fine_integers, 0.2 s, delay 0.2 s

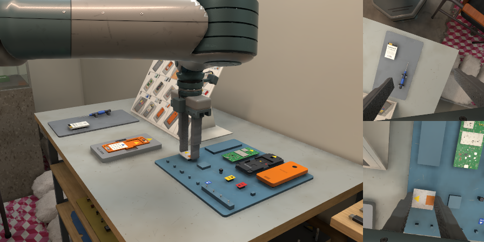R 541 -423 27, 0 0 -100, -47 -88 0, 46. L 612 166 259, 0 0 -100, 0 100 0, 128. Base. Camera -183 -811 402, 82 47 -33, 50 -87 0
54110,-42333,2732,-30471,7608,56,4559,61200,16644,25874,18,-31401,-23,12800,0,0,0

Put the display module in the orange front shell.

53923,-38693,6838,-28699,12823,-2,4335,61195,16625,25881,18,-31410,-9,12800,2,-1,-1
